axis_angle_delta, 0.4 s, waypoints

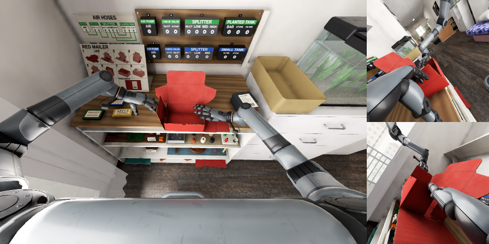R 555 -128 809, 10 60 -79, 35 72 60, 27, tips 57 104 74, 33 141 99, 6 153 101, -22 145 97. L 544 199 915, 0 -24 -97, -4 97 -24, 96, tips 17 12 122, 29 -102 124, 6 -105 125, -18 -105 122. Base. Head 0 55. Camera 120 1 1423, 57 0 -82, 0 -100 0

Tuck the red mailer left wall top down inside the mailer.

right position: -0.4 0.0 -1.0; rotation: -0.37 0.92 0.10 1.4; gripper: 2.9; thumb: 0.4 -0.2 0.1; index: 0.0 0.2 -0.3; middle: 0.0 0.0 0.0; ring: 0.1 -0.4 0.5
left position: 1.3 -2.9 1.3; rotation: -0.04 -0.02 -1.00 1.9; gripper: 6.7; thumb: 0.0 -1.4 0.1; index: -0.2 2.1 0.0; middle: 0.0 1.9 0.0; ring: 0.2 1.9 0.0
base: 0.0 0.0 0.0
